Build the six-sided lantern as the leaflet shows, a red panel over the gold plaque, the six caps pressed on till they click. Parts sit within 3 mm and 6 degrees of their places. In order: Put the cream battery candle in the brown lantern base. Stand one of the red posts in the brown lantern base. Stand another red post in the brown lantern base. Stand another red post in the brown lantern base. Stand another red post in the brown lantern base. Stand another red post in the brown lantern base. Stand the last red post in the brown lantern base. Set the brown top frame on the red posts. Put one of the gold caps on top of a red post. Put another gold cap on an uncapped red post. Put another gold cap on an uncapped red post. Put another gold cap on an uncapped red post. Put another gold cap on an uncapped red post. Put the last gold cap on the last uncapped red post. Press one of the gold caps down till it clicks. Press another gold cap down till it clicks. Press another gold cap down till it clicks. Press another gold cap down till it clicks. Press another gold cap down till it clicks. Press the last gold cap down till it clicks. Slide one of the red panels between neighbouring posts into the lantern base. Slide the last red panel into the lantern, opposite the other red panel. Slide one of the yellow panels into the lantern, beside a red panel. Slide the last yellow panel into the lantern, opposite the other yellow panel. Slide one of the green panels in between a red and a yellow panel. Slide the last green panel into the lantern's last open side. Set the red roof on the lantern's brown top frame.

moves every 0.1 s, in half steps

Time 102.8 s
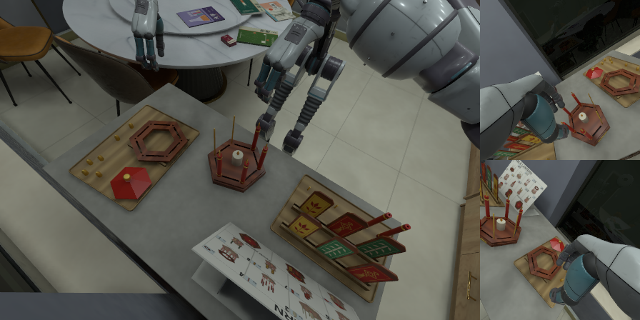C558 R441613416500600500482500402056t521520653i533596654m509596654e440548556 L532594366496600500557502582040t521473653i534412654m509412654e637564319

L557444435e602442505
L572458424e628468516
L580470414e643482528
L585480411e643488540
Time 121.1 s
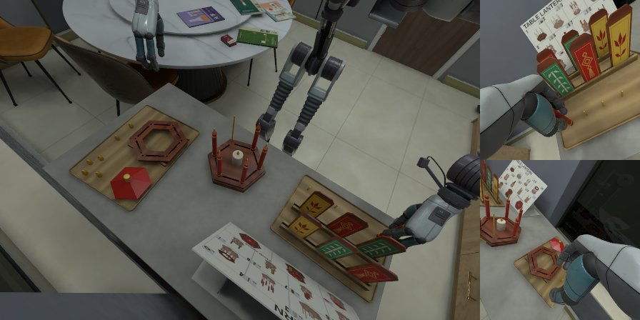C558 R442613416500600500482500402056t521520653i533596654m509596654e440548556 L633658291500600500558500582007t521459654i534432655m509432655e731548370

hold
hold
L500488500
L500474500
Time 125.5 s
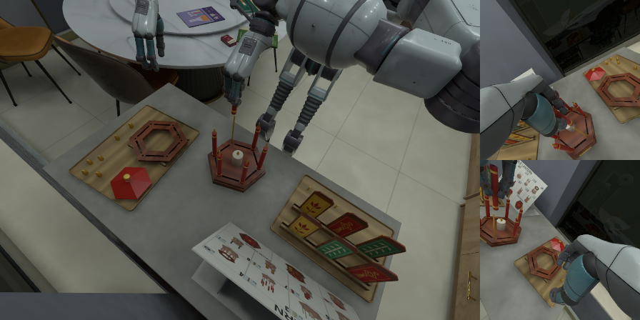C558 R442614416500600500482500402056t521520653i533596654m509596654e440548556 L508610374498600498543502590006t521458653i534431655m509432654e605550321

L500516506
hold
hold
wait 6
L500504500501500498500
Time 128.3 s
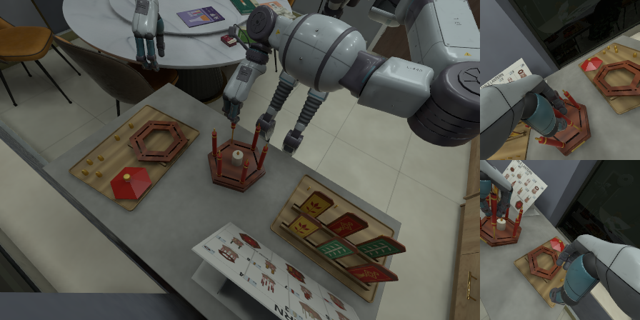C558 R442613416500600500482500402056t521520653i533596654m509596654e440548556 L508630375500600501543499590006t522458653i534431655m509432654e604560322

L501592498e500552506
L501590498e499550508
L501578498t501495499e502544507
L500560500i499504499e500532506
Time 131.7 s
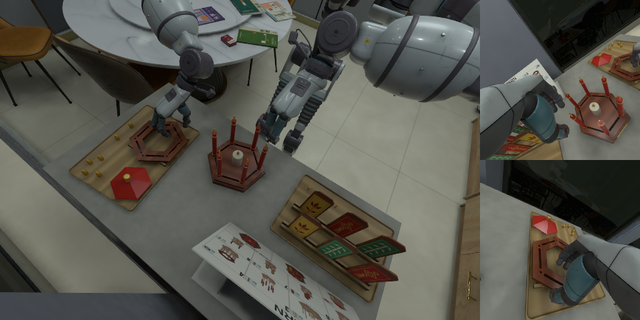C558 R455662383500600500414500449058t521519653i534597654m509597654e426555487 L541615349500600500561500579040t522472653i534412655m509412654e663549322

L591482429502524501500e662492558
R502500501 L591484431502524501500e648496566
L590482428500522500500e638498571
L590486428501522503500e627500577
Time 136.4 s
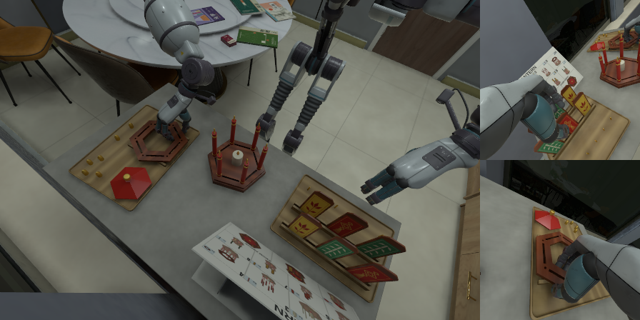C558 R456669383500600500414500449037t521529653i534586654m509586654e427559485 L597613306500600500587500550040t522472653i534412655m509412654e725550362

R501476498e498486506
R501452498e497472509
R505430498e496462511
R514408497500504500500e497456509
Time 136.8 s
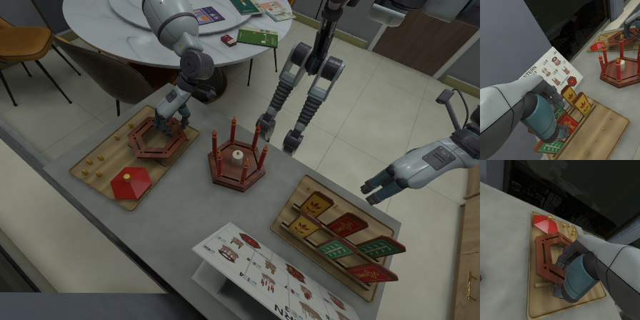C558 R456661383500600500414500448037t521529653i534586654m509586655e426554487 L597613306500600500587500550040t522472653i534412655m509412654e725551362

R524394494499508502500e500454500
R536390488499510502500e504454484
R548398483500510500500e504454470
R561406477502510501500e507458450
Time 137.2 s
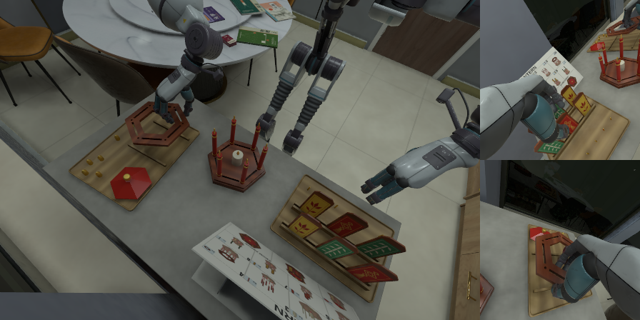C558 R462640381500600499411499454037t521529653i534586654m509586655e426545485 L597613306500600500586500550040t522472653i534412655m509412654e725550362

R571414472501510503500e512462432
R584424468501512503500e518464413
R592438467501512503500e522470402
R600450464501512503500e532476388
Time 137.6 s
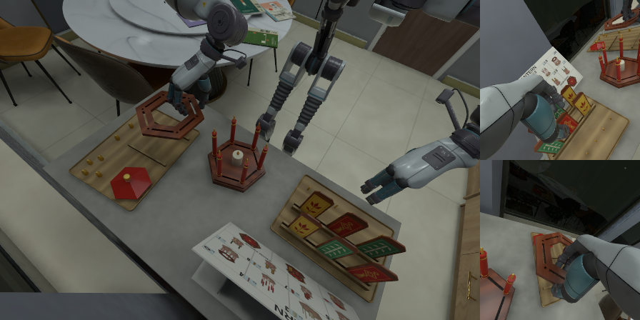C558 R478625376499600499408499461037t521529653i534586654m509586655e430539470 L597613306500600500586500550040t522472653i534412655m509412654e725550362

R605460463501512503500e541482379
R608472460499512502500e549490375
R612482461499512502500e558474372
R612492461500510500500e574454371
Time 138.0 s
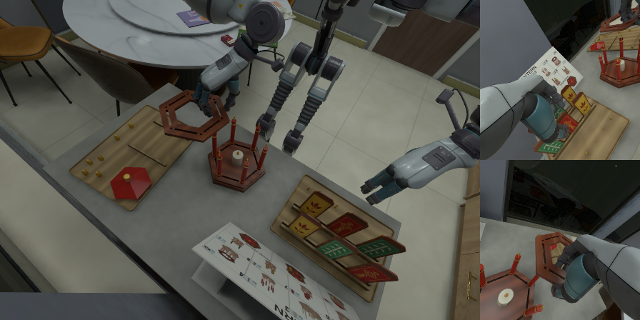C558 R498619369498600499405498469037t521529653i534586654m509586655e439535446 L597613306500600500586500550040t522472653i534412655m509412654e725551362

R610496461501510503500e589438370
R610506461501510503500e591464377
R607516462499508502500e594476387
R592524467500506500500e586478408
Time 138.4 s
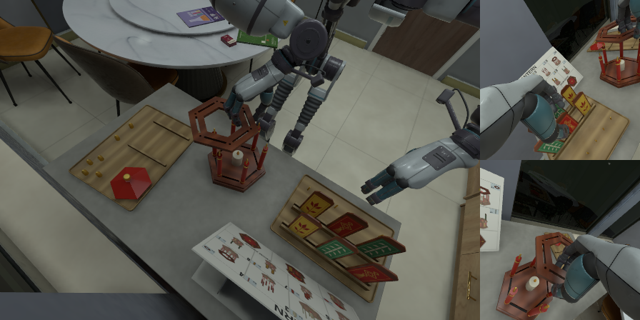C558 R521620361497600500403497475037t521529653i534586654m509586655e456527422 L597614306500600500586500550040t522472653i534412655m509412654e725551362

R571524472e572488428
R548522483e543504456
R528522493
R510506495
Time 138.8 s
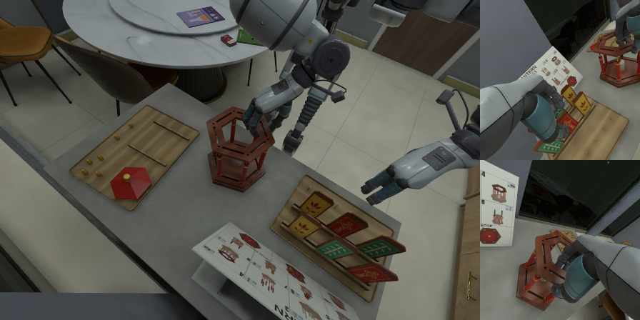C558 R532625357497600500403497477037t521529653i534586654m509586655e467527412 L597613306500600500587500550040t522472653i534412655m509412654e725550362

R504504499
hold
hold
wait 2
Rt503516496
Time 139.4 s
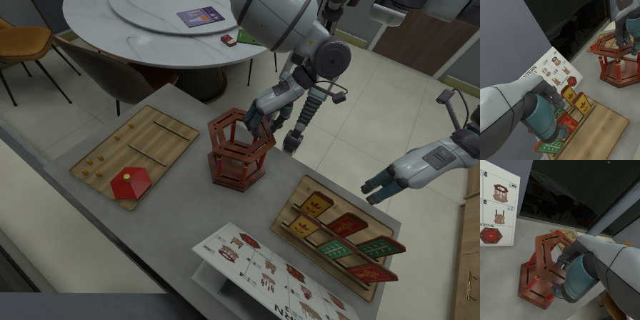C558 R532626357497600500403498476037t521529653i534586654m509586655e467527411 L597613306500600500586500550040t522472653i534412655m509412654e725550362

hold
R500500500499500502500
hold
hold
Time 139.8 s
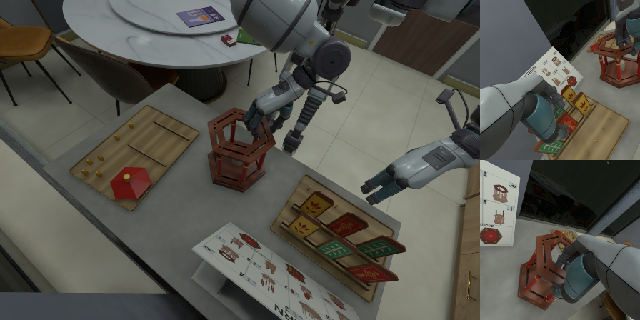C558 R532626357497600500403497476037t522530653i534586655m509586655e467527411 L597613306500600500587500550040t522472653i534412655m509412654e725550362

R499502502
R499504504502500501500
R499506504
R499506502502498501500
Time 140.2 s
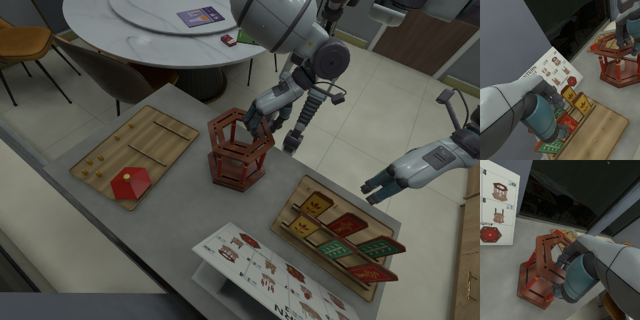C558 R532626358497600501403497476037t522530653i534586655m509586655e467528411 L597613306500600500587500550040t522472653i534412655m509412654e725550362

R499512502502498501500t501515497
R500514500
R500516500
R500514500
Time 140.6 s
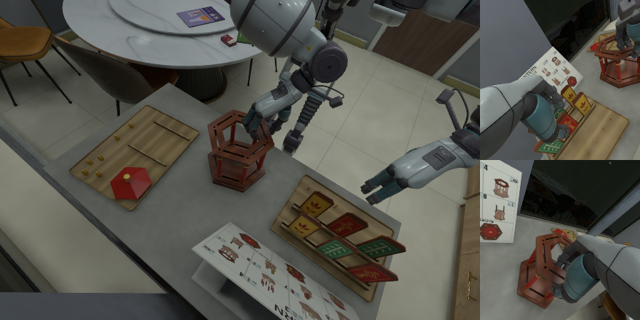C558 R532629358497600502403498475037t522529653i534586655m509586655e467530410 L597613306500600500586500550040t522472653i534412655m509412654e725550362

hold
R500502500
hold
hold
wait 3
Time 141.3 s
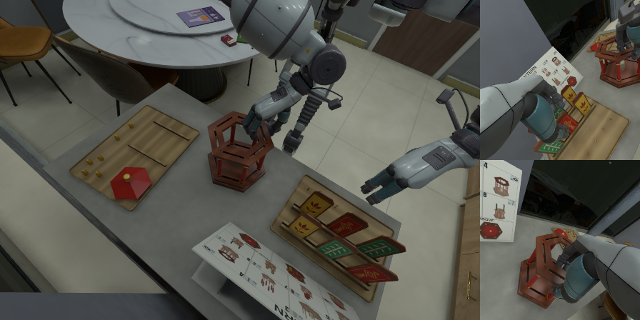C558 R532630358497600502403498475037t522529653i534586655m509586655e467530410 L597613306500600500587500550040t522472653i534412655m509412654e725550362

R500506500
R500512500
R500516500
R500514500
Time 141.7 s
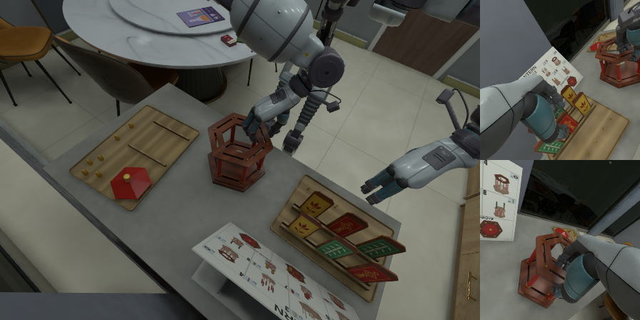C558 R532633358497600502403498475037t522529653i534586655m509586655e467532410 L597613306500600500586500550040t522472653i534412655m509412654e725550362

hold
hold
R500500500
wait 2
R500500500500500500500t500512498i499494499m499494498
Rt500504499i500498499m500498499
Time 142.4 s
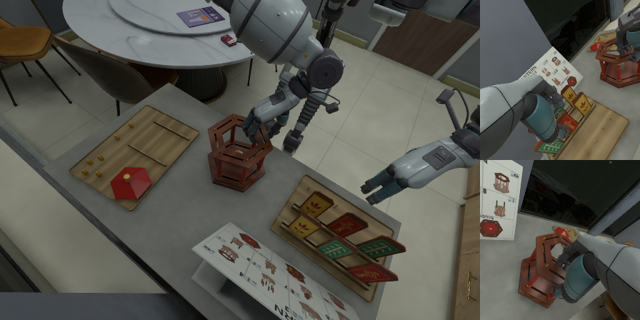C558 R532634358497600502403498475037t522529653i534586655m509586655e467533410 L597613306500600500587500550040t522472653i534412655m509412654e725550362

Rt500499500i500501500m500501500
hold
Rt500499500i500501500m500501500
Ri500501500m500501500
R500498500t500497500i500503500m500503500
Rt500493500i500507500m500507500
R500494500t500490500i500508500m500509500e502490501
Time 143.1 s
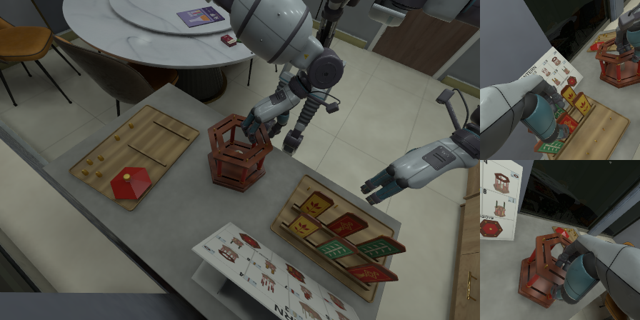C558 R532633358497600501403498475046t522525653i534591655m509591655e467533410 L597613306500600500587500550040t522472653i534412655m509412654e725550362

R500488500t500493500e502486501
R500474500t500497500m500503500e498480506
R502468501e495480507
R500466500e497478508
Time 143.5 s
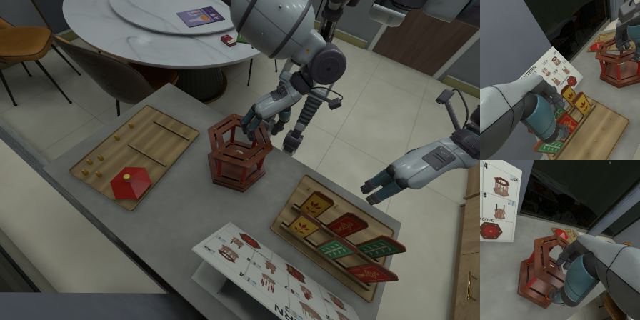C558 R532630358497600501403498475058t522518653i534597655m509598655e467529410 L597613306500600500587500550040t522472653i534412655m509412654e725550362

R499480502e499490504
R500490500e499494502
hold
hold
